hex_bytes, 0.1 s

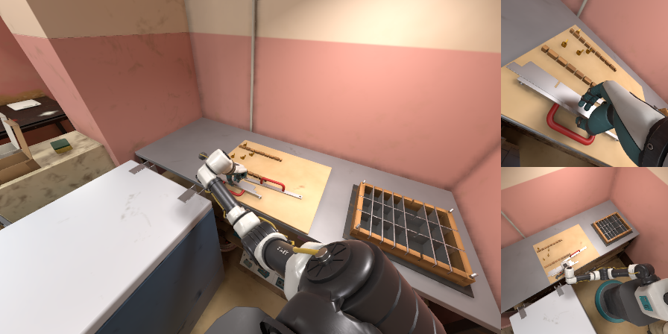R -63 586 602, 0 100 0, 50 0 86, 19, tips 15 30 124, 24 64 125, 6 64 125, -10 40 66, -22 39 59. Base. Head -45 38. Camera 630, 1 64 77, 100 -2 0

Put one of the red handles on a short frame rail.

7FF800823800800800CBC800800800800800800800800800800800800800800800800800800800800
